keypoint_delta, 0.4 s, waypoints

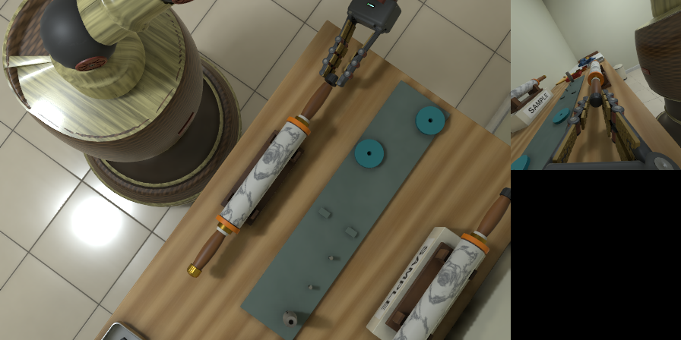R 163 1287 321, -51 19 -84, -74 41 54, 25. Base. Camera 1352, -1 100 9, 100 1 0

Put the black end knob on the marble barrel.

R509498493475501514494510512 B500499500
